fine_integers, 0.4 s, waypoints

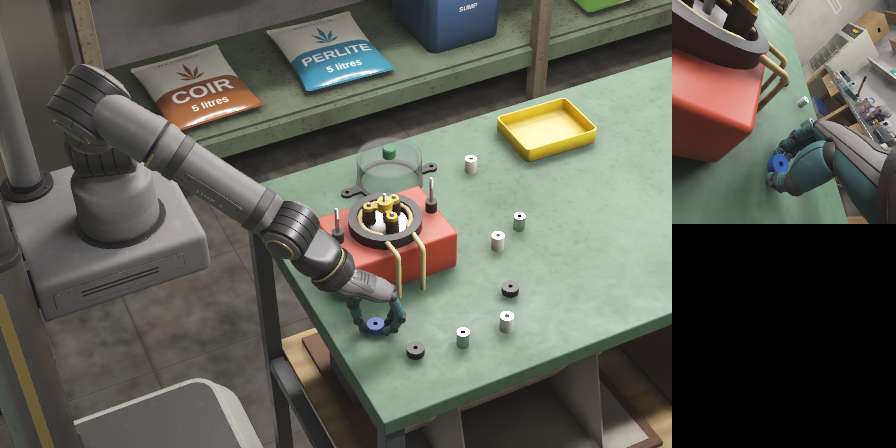R 321 -419 13, 1 0 -100, 87 -50 1, 20, tips 12 23 105, 20 56 105, 5 56 105. Base. Camera -146 -1448 1173, 28 70 -65, 91 -41 -5
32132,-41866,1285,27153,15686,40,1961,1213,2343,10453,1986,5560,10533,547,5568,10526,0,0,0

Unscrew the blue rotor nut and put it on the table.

32144,-41852,1187,27160,15705,35,2571,1239,2100,10458,1990,5913,10533,548,5945,10531,-2,-1,-2
